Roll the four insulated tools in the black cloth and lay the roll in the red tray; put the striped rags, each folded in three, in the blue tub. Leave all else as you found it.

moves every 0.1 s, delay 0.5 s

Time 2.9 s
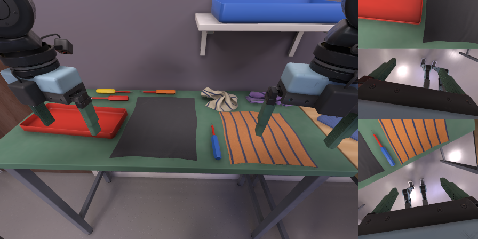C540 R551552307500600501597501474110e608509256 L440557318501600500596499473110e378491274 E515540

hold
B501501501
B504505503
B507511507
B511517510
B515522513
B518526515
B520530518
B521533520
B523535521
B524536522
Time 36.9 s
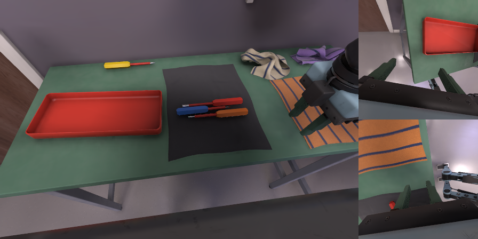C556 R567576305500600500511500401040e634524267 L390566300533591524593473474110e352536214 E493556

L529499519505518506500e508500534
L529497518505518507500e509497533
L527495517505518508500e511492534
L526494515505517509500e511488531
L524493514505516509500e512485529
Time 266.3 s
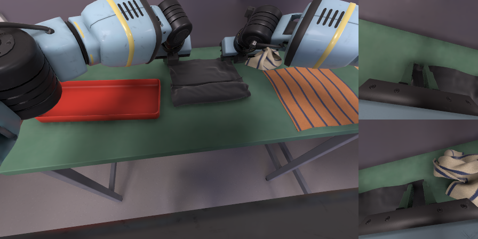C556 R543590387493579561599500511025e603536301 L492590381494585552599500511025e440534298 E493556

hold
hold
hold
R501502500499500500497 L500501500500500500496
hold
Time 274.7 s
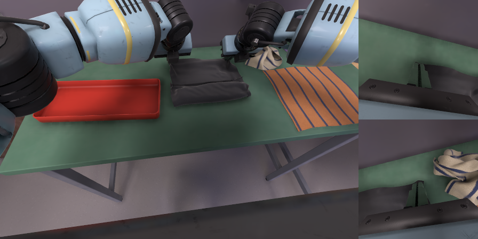C556 R543587385493580560599500511003e603534301 L492587379495586551599499511004e439532298 E493556

R505483481495500499500 L501483481494500500500
R505486479494500499500 L502486479493499500500
R505488478493501499500 L502487478493499499500
R505491477492501498500 L502491477493500499500
R505494476491500498500 L502494477492500500500
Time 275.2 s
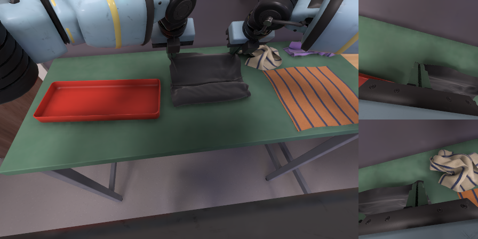C556 R544576377494583555599500511003e607529299 L493576372496589545599499511004e437526298 E493556

R505497477491500498500 L502497476492500500500e497494499
R506499477490500498500 L502498476493500500500
R505500477490500498500 L502500477493500500500
R505501477490500499500 L502501478492500499500
R505503478490501499500e504496496 L502503478492500499500
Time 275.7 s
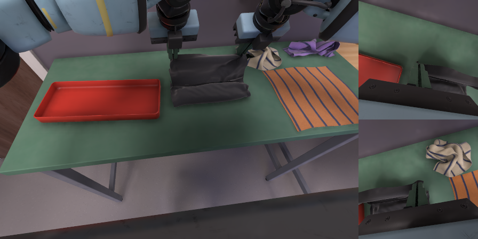C556 R545570366495589545599500511003e610525296 L495570360497594534599499511004e433521297 E493556

R505505479490500498500 L502504478493500500500
R504507480490500498500 L502507479494500500500
R504509480490500498500 L502509480494500500500e496503500
R505511482491500498500 L502511481494500500495e496504500
R504511483491500498500 L502512482494500500500e497506502
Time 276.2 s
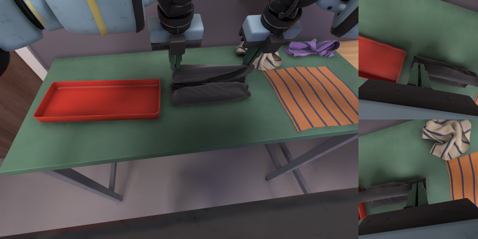C556 R547570353496596528599501511003e612524294 L496570348498598520599499511004e431520297 E493556

R504509487493500499500 L501510486495500500500e498505501
R503506492495500499500 L500506491497500500500
R502503495 L499503496498500500500
L499501498
R502500500
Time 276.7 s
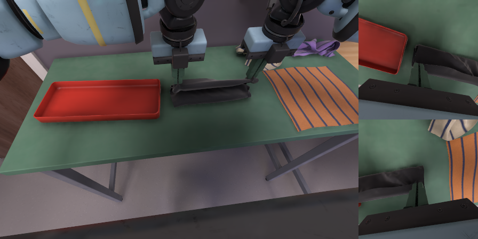C556 R548575343498599512599500511003e613523293 L498575337499600510599500511002e429522297 E493556

L499500500
hold
R502501499500498499500 L499501499500503501500
R501503497500495499500 L500503497501507501500
R501505494501490499500 L501505495501512501500
R501506493502487499500 L501506493501516502500
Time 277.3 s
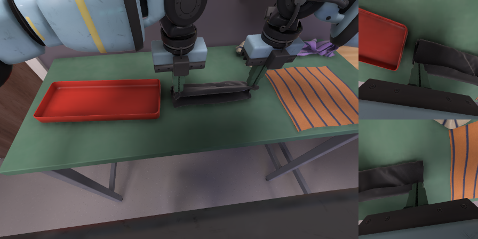C556 R549577340499600505599501511003e613524293 L498577333500600505599500511002e428524297 E493556

R500507492502485499500 L501507492501519502500
R500508492502484498500 L501508492501520502500
R501507492502485498500 L501508493501520503500e500499500
R500507493501485499500 L501508494501520503500
R500507494501485499500 L502507495501521502500
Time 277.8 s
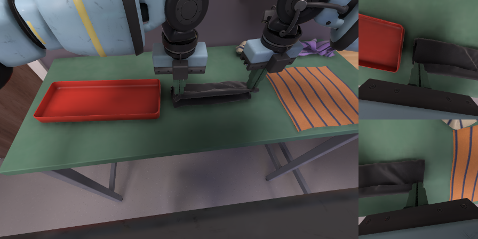C556 R548579338499600506598500522003e614525293 L499579332500600506600500498002e428525297 E493556

R500507495502485498500e502500498 L501507496501521502500
R501507495502486498500e502499498 L501507496502520503500
R501507496502486498500 L501507496501520503500
R501508496501486498500 L502507496501520503500
R500507497501486498500 L501507497501520503500
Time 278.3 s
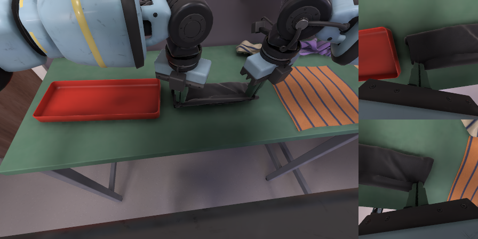C556 R548582334499600509588497548003e616527291 L500582328499600509593504463002e428525297 E493556

R500507497502486498500 L501507497501519503500
R500507497502487499500 L501507498501518503500
R501505497501490499500 L501505498501515502500
R501503498500493499500 L501503498501510501500
L499501499500505501500
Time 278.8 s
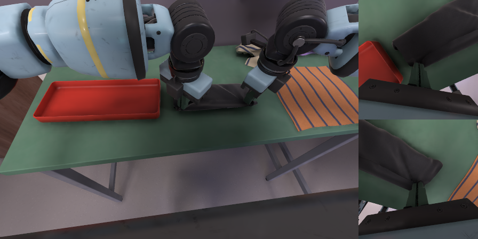C556 R547586331499599512572493569003e617528290 L501586325499599512573509432002e428527298 E493556

L499500500500502501500
hold
hold
hold
hold
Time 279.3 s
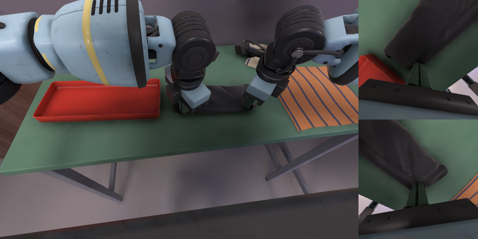C556 R547589330498599514559490580003e618530290 L502589324499599514553512416002e428529298 E493556

hold
hold
R501503499 L500503500
R500506498500500499513 L501505499500500500514
L501504499
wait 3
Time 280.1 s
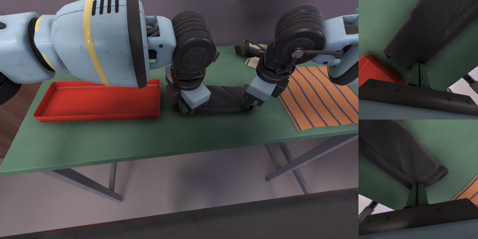C556 R547589330498599514559490580003e618530290 L502589324499599514552512416002e428529298 E493556

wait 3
R500500499 L500501499
R501502496 L500502496
R502503491 L500503491e500498500
R504503484499500500500 L500503483499500500500e499497500
R506501478498500500500e509497491 L500502477498500500500
R506497480498503500500e509495491 L500497480498498500500
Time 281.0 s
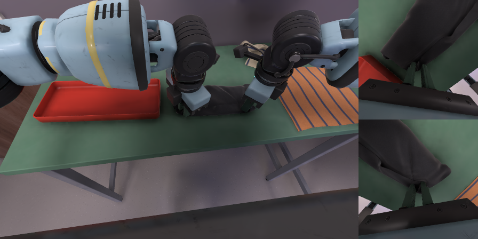C556 R547590330499599514559490580016e618530290 L502590324499599514552512416016e428530298 E493556

R504493486498507501500 L500492486498497499500
R502492492498510501500 L500492492498496499500
R501490498499510501500 L500490498499495500500
R501490501500510501500 L500489500500495500500
R502489501500511501500 L500489500500495499500
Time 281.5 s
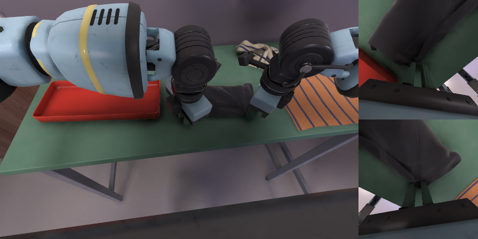C556 R549591322499599512559491580016e620531287 L502591316499599512552511415016e427529298 E493556

R501489500500511501500 L499490500500495499500
R501490501500511501500 L499490500500495500500
R501490501499510501500 L500490501500496500500
R501490501499510501500 L500489501500496499500
R501490500500511501500 L500489500500495499500
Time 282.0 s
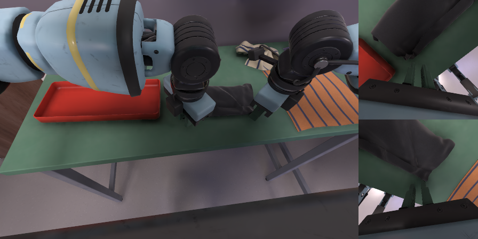C556 R550587319499599511573494568016e622529285 L502586313499599510559509420016e426527297 E493556

R501490500500511501500 L499490500500495500500
R501490500500510501500 L499491500500495500500
R501491501500509501500 L500491500500496500500
R501493501500507501500 L500492500500497500500
R501495500500505500500 L500495500500498500500
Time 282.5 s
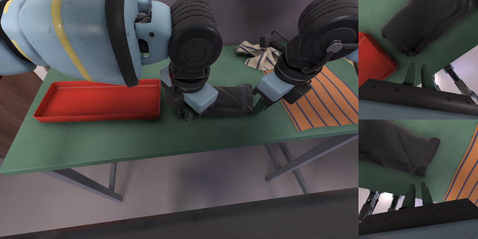C556 R550581320499599510585496553016e622527285 L502581313499599510566508426016e426524297 E493556

R500497500500503500500
hold
L500500501
hold
R500501500500500500503 L500500500500500500503
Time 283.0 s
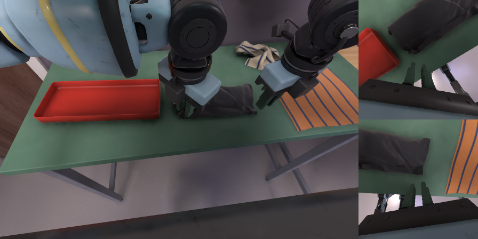C556 R551576320498599510593497538016e623526284 L501576313499599510572508431016e426522297 E493556

R500501501500502500500 L500500501
R500500502500506500504 L499500502500502500504
R500499504499511501500e498495501 L499500504500505500500
R500499505499514501506 L498499505499506500505
R500499505499515501500 L498499505499506500500
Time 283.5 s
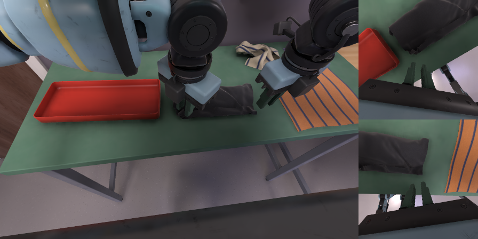C556 R551576320499599511593497536017e623525284 L501576314498599510572508431016e426521297 E493556

R500500506499516501505 L499500506499507500506
R499499506499517501500 L499500507499507501500
R499499506499517501505 L498499506499507501505
R500499506500517501500 L498499506499507500500
R500500506500517501506 L498499506499507500505
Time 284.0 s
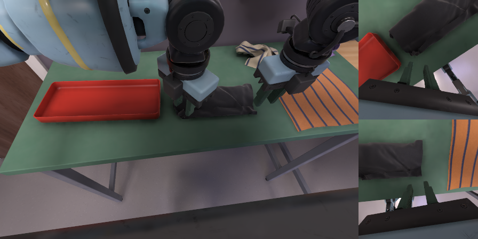C556 R551576322499600510598499520029e622524285 L501576315499600509567508426028e425522297 E493556

R500500506499516501500 L498499506499507501500
R500499506499516501505 L499499506499507501506
R499499506499516501500e497495502 L499500506499507500500
R499500506499517501506 L499500506499507500505
R499500506500517501500 L498500506499506500500
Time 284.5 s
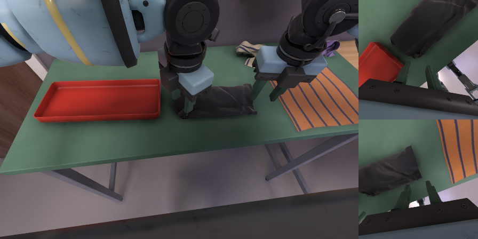C556 R551575325500600508599501488045e620524287 L500575319500600508557507418044e425523297 E493556

R500500506499517501505 L499500506499506500506
R500500507499516501500 L499501507499506500500
R499501507499516501506 L499501507499507500506
R499501507500517501500 L498501507499507500500
R499501507500517500506 L498501507499506501506
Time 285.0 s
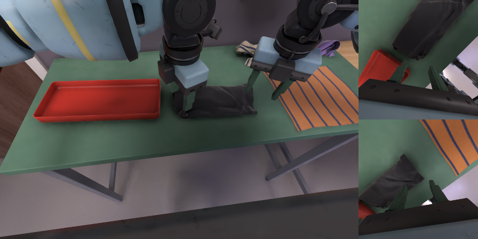C556 R550575328500600506591503458056e619523288 L499575322500600506545506411055e426523297 E493556

R500501508499517500500 L498502507499506501500
R500502508499516501506 L499502508499506500506e502499500
R499502508499516501500 L498502508499505500500
R498503508499516500506 L498502508500505500506
R499503508499517500500 L498503508499506500500
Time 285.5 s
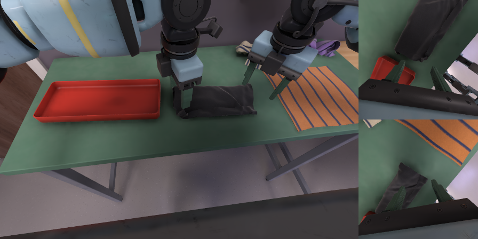C556 R550575332500600505573503431073e617523290 L499575326500600504534504406073e426525297 E493556

R499503509499517500506e494497504 L499503509499506500506
R499503509499516500500 L499503508499505500500
R499503508499516500506 L498504508499505500506
R499504508499516500500 L498504508499505500500
R499505508500515500500 L499506507499505500500
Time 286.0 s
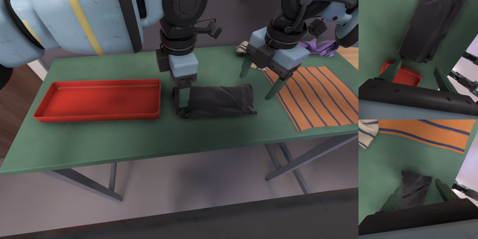C556 R550577336500600502548502412085e614524292 L498577330500600503524503403085e427525297 E493556

R499507505500511500500 L500508505499504500500
R500509502500506501500 L500509503
R500507501 L500506501
R500502500500500500500
R500500500
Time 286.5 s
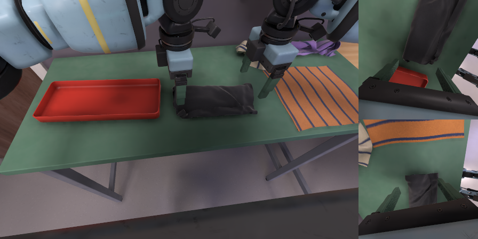C556 R549578341501600500519500402097e611523294 L497578335500600500514500401097e429527298 E493556

L499500500
hold
hold
R500501499 L501502501
R500504499500500500497 L501504501500500500497
